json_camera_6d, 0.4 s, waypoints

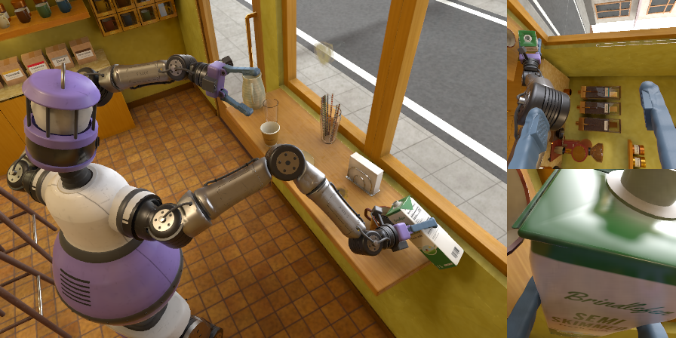R 498 173 1043, 91 -14 38, 30 -39 -87, 70. L -7 -198 909, 90 38 -23, 15 -76 -63, 100. Camera 1013, -9 -70 -71
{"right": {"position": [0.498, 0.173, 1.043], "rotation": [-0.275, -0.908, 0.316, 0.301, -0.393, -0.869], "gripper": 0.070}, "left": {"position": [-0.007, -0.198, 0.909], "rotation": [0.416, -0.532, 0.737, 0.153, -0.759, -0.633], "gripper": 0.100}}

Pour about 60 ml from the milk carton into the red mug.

{"right": {"position": [0.503, 0.175, 1.037], "rotation": [-0.318, -0.802, 0.505, 0.118, -0.562, -0.819], "gripper": 0.067}, "left": {"position": [-0.007, -0.198, 0.910], "rotation": [0.413, -0.535, 0.737, 0.158, -0.755, -0.637], "gripper": 0.100}}
